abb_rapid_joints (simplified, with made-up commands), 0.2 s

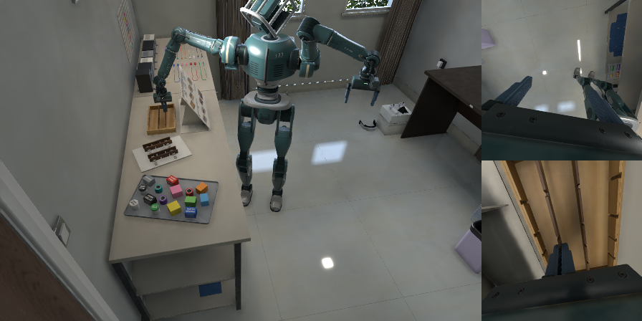R joints 45 109 -108 87 -63 34 -61, 100 -659 874, -3 -1 -100, 39 -92 0, 3. L joints 140 -10 110 108 44 72 99, 313 475 1216, 0 0 -100, 0 -100 0, 110. Torso joints 499. Base. Camera 1645 190 1984, -72 -16 -68, -21 98 0
T_ROB_R: MoveAbsJ [45.5,108.7,-107.7,86.6,-63.2,34.3,-61.1], v10, fine, tool0;
T_ROB_R: g_MoveTo 3.3;
T_ROB_L: MoveAbsJ [139.8,-10.4,109.6,108.2,43.6,71.5,99.1], v10, fine, tool0;
T_ROB_L: g_MoveTo 110.0;
Set_torso [499.4];
Set_base [0.0,0.0,0.0];

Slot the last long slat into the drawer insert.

T_ROB_R: MoveAbsJ [44.8,107.4,-107.9,86.0,-63.8,33.7,-60.0], v40, fine, tool0;
T_ROB_R: g_MoveTo 0.3;
